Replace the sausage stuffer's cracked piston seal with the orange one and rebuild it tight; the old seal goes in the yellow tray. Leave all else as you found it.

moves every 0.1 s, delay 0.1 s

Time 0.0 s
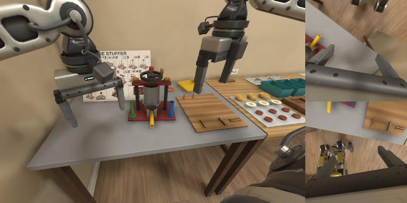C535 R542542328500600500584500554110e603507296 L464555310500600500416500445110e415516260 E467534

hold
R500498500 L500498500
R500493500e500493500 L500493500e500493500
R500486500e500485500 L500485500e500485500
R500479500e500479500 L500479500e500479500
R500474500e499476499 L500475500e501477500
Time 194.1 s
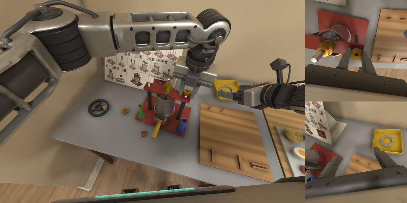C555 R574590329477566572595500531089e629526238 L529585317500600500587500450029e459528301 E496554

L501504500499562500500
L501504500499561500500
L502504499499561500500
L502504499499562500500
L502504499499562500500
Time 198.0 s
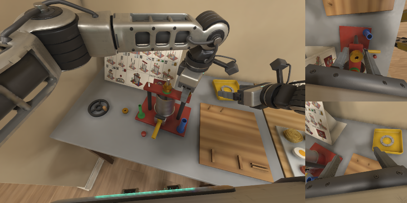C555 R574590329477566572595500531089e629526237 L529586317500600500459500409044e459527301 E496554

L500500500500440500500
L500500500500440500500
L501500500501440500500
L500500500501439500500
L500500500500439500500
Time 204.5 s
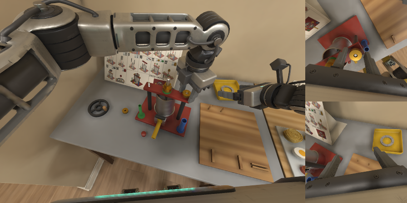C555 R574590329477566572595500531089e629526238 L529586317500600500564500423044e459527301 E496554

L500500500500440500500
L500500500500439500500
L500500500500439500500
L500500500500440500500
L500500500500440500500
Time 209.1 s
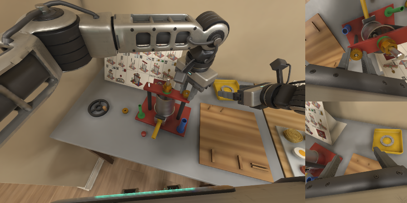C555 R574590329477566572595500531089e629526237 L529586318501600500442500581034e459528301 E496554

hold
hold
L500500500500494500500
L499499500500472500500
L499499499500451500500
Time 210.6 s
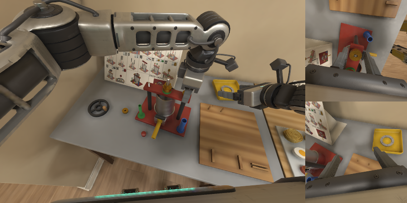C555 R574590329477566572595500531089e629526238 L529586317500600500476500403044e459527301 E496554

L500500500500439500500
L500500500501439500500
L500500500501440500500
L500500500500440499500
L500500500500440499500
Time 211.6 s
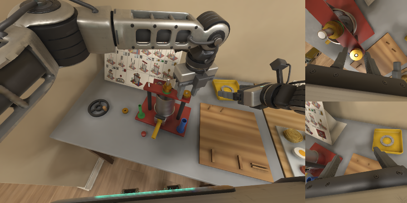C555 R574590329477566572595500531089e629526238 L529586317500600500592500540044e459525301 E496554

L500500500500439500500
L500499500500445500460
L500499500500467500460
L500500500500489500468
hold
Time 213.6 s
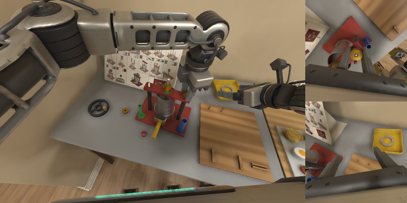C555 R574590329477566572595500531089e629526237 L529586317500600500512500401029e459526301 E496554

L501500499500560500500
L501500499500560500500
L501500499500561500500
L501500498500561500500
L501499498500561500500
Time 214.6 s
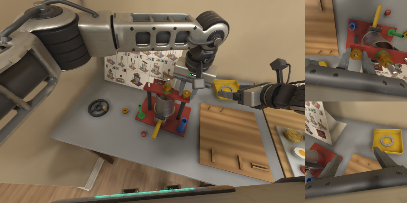C555 R574590329477566572595500531089e629526237 L529586317500600500414500551029e458527301 E496554

L500499498500534501500
hold
hold
L500500500500500500500
hold
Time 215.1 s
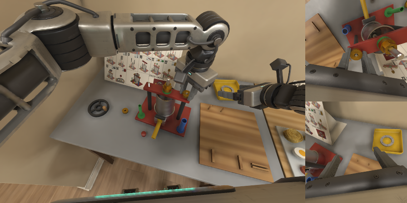C555 R574590329477566572595500531089e629526237 L529586317500600500442500581029e459527301 E496554

hold
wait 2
L500500499500500500515
hold
L500500500
hold
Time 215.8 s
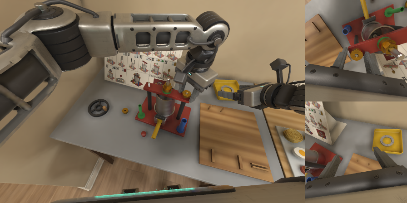C555 R574590329477566572595500531089e629526238 L529586317500600500442500581044e459527301 E496554

L500500500500488500500
L500499499500465500500
L500499499500447500500
L500500500500441500500
L500500500500440500500
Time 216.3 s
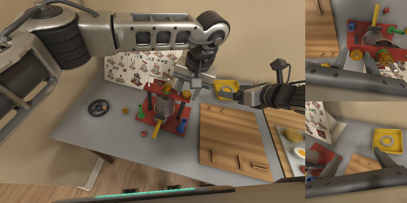C555 R574590329477566572595500531089e629526238 L529586317500600500408500538044e459527301 E496554

L500500500500439500500
L500500500500439500500
L500500500500440500500
L500500500500440500500
L500500500501439500500
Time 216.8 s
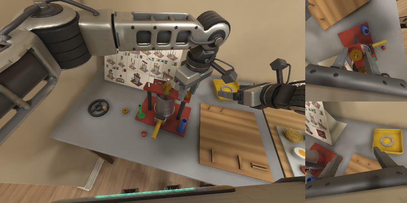C555 R574590329477566572595500531089e629526238 L529586317500600500433500426044e459526301 E496554

L500500500501439500500
L500500500500440499500
L500500500500440499500
L499500500500440500500
L500500500500440500500
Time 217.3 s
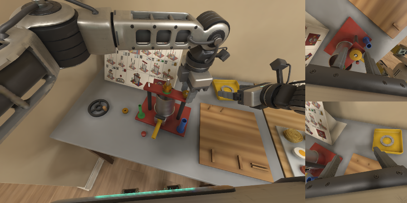C555 R574590329477566572595500531089e629526237 L529586317500600500537500407044e459525301 E496554

L500500500500439500500
L500500500500439500500
L500500500501440500500
L500500500501440500500
L500500500500439499500
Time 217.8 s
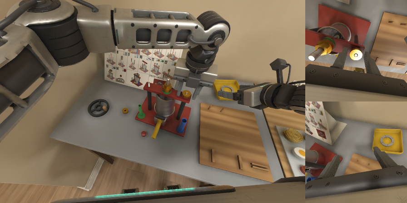C555 R574590329477566572595500531089e629526238 L529586317500600500598500481044e459524301 E496554

L500500500500439499500
L500500500500440500500
L500500499500440500500
L500500500500439500500
L500500500500451500460
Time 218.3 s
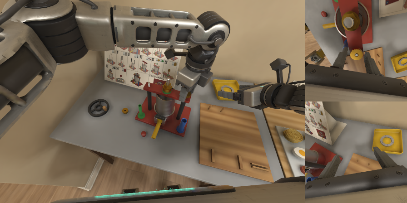C555 R574590329477566572595500531089e629526238 L529586317500600500550500586044e459523301 E496554

L500500500500474500460
L500500500500492500468
hold
L500500499500512500500
L500500499500535500500
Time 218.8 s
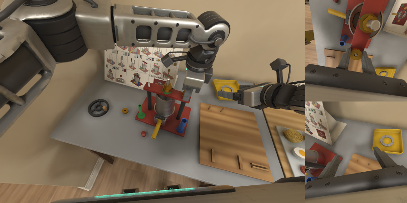C555 R574590329477566572595500531089e629526237 L529586317500600500530500595028e459522301 E496554

L499500499499554500500
L500500499500560501500
L500500499500560501500
L500500500500561501500
L500500500499561500500
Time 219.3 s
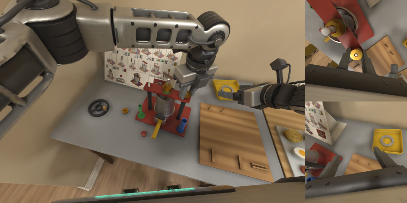C555 R574590329477566572595500531089e629526237 L529586317500600500599500516028e459524301 E496554

L500499500499561501500
L500499500500560501500
L501499500500560500500
L501499500500561500500
L501499500500561500500
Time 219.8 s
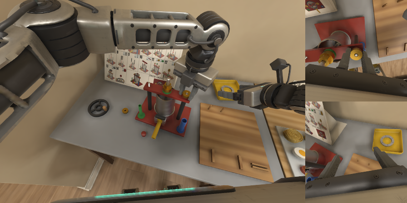C555 R574590329477566572595500531089e629526237 L529586317500600500567500426028e459525301 E496554

L501499499500561500500
L501499499500561500500
L501499499500560500500
L501499499500560500500
L501499499500561500500
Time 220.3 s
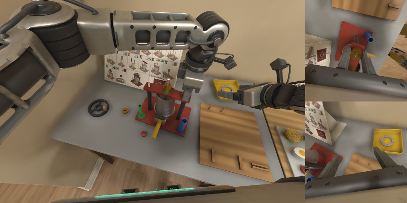C555 R574590329477566572595500531089e629526237 L528586317500600500463500407028e459526301 E496554

L501499498500561500500
L501499498500561500500
L501499498499561501500
L501499498499561501500
L501499498499561501500
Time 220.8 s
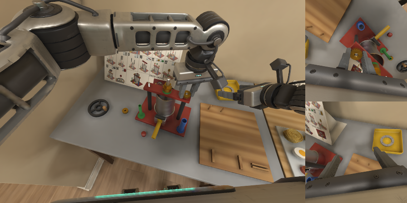C555 R574590329477566572595500531089e629526237 L529586318500600500400500505028e459527301 E496554

L500499498500561501500
L500499498500560501500
L500499498500549501500
L500499498500526501500
hold
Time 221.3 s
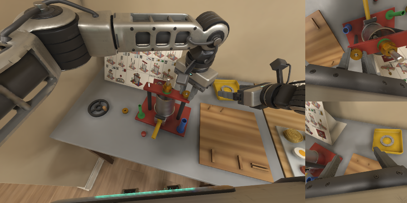C555 R574590329477566572595500531089e629526237 L529586317500600500441500581028e459527301 E496554

L500499498500501500500
hold
hold
L500500500
hold
hold
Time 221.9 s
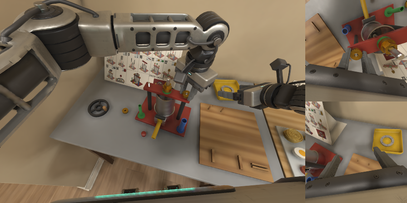C555 R574590329477566572595500531089e629526238 L529586318500600500442500581028e459527301 E496554

hold
L500500499500500500516
hold
hold
hold
L499500501500492500500
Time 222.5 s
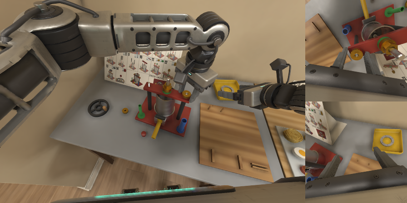C555 R574590329477566572595500531089e629526238 L529586317501600500442500581044e459527301 E496554

L499499500500470500500
L500499499500450500500
L500499499500441500500
L500500500500440500500
L500500500500440500500
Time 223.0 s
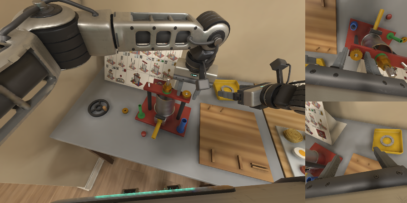C555 R574590329477566572595500531089e629526238 L529586317500600500402500521044e459527301 E496554

L500500500500439500500
L500500500500439499500
L500500500500440499500
L500500500500440500500
L500500500500439500500
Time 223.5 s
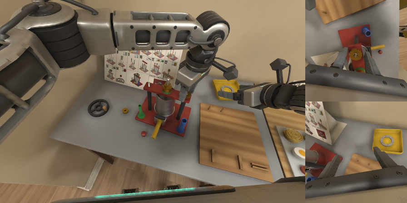C555 R574590329477566572595500531089e629526238 L529586317500600500438500422044e459526301 E496554

L500500500500439500500
L500500500500440500500
L500500500500440500500
L501500500501439500500
L500500500501439500500
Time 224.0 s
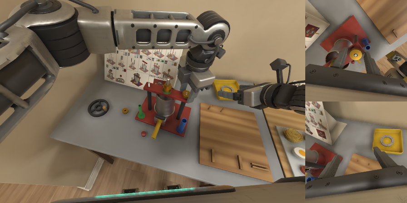C555 R574590329477566572595500531089e629526238 L529586317500600500543500410044e459525301 E496554

L500500500500440499500
L500500500500440499500
L500500500500440500500
L500500500500440500500
L500500500500439500500
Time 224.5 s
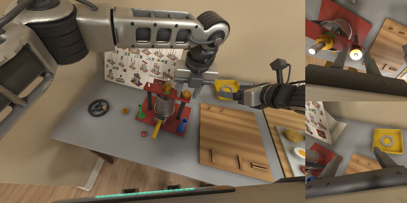C555 R574590329477566572595500531089e629526238 L529586317500600500599500510044e459524301 E496554

L500500500500439500500
L500500500500440500500
L500500500500440500500
L500500500500447500460
L500500500500469500460
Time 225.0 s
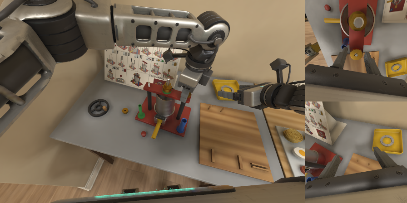C555 R574590329477566572595500531089e629526238 L529586317500600500538500592032e459522301 E496554

L500500500500489500468
hold
L500500499500508500500
L500500499500530500500
L500500499500551500500
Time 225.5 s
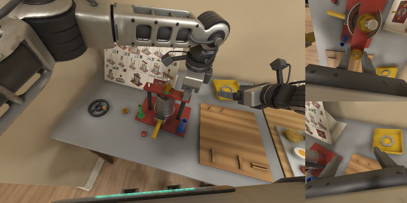C555 R574590329477566572595500531089e629526237 L529586317500600500538500592028e459522301 E496554

L500499499500559500500
L500499499500560501500
L500499499500561501500
L500499499500561501500
L500499499500560501500
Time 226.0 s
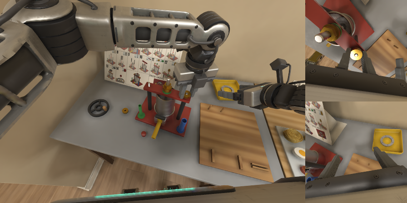C555 R574590329477566572595500531089e629526237 L529586317500600500600500498028e459524301 E496554

L500499499500560501500
L500499499500561501500
L501499499500561501500
L501499499500561501500
L501499499500561501500
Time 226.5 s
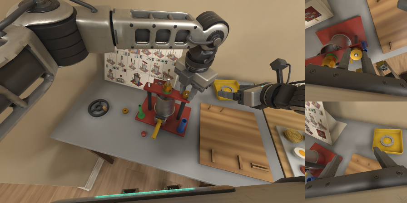C555 R574590329477566572595500531089e629526237 L529586317500600500543500409028e459525301 E496554

L501499499500561501500
L501499499500560500500
L501499499500560500500
L501499499500561500500
L501499499500561500500
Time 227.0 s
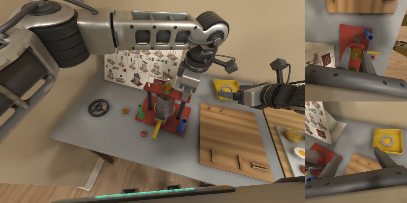C555 R574590329477566572595500531089e629526237 L529586317500600500437500422028e459526301 E496554

L501499498500561500500
L501499498500561501500
L501499498500561501500
L501499498500560501500
L500499498499560501500
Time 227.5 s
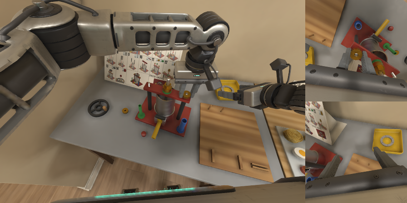C555 R574590329477566572595500531089e629526237 L529586317500600500401500511028e459526301 E496554

L500499498500561501500
L500499498500554501500
L500499498500531501500
L500499498500510501500
hold
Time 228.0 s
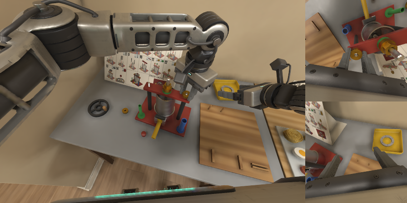C555 R574590329477566572595500531089e629526237 L529586317501600500441500581028e458527301 E496554

hold
L500500500500500500500
hold
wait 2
L500500499500500500516
hold
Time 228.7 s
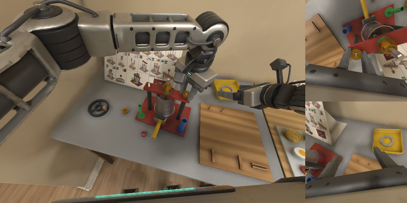C555 R574590329477566572595500531089e629526237 L529586317501600500442500581028e458527301 E496554

hold
hold
L500500501500495500500
L500499500500475501500
L500499499500453501500
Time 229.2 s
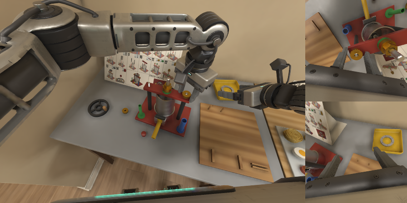C555 R574590329477566572595500531089e629526238 L529586317501600500436500577044e458527301 E496554

L500499499500442500500
L500500500500440499500
L500500500500439499500
L500500500500439500500
L500500500500440500500
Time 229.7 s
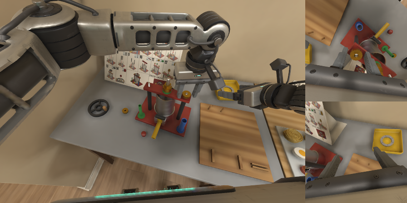C555 R574590329477566572595500531089e629526238 L529586317500600500404500470044e459526301 E496554

L500500500500440500500
L500500500500439500500
L500500500500439500500
L500500500500440499500
L500500500501440499500
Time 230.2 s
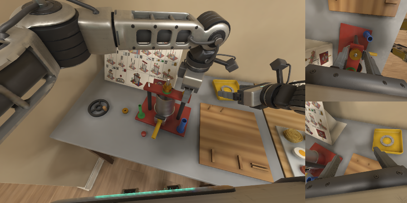C555 R574590329477566572595500531089e629526238 L529586317500600500484500401044e459525301 E496554

L500500500500440500500
L500500500500439500500
L500500500500439500500
L500500500500440500500
L500499500500440500500
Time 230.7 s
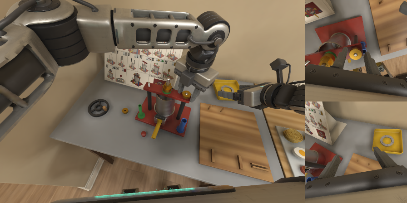C555 R574590329477566572595500531089e629526238 L529586317500600500575500434044e459524301 E496554

L500499500500439500500
L500500500500439500500
L500501500500440500500
L500500500501440500500
L500500500501440500500
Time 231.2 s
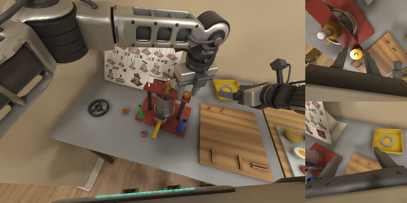C555 R574590329477566572595500531089e629526238 L529586317500600500592500538044e459523301 E496554

L500500500500440500500
L500500500500443499460
L500500500500464500460
L500500500500487500468
hold
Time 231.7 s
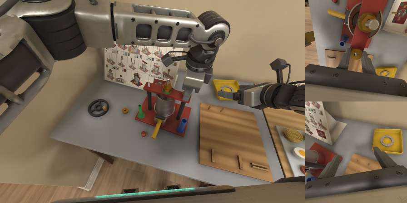C555 R574590329477566572595500531089e629526237 L529586317500600500530500595028e459521300 E496554

L499500499500504500500
L499500499500525500500
L499500499499548500500
L500500499500559501500
L500500499500561501500
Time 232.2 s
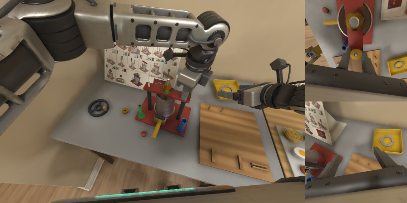C555 R574590329477566572595500531089e629526238 L529586317500600500569500572028e459522301 E496554

L500500500500560501500
L500500500499560501500
L500500500499561501500
L500500500500561501500
L500500500500561500500
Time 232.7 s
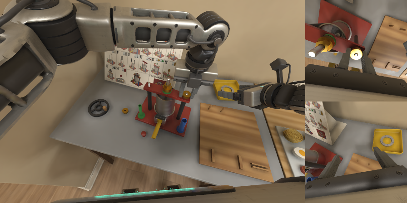C555 R574590329477566572595500531089e629526238 L529586317500600500591500459028e459524301 E496554

L501500500500560501500
L501500500500560501500
L501499500500561500500
L501499499500561500500
L501499499500561500500
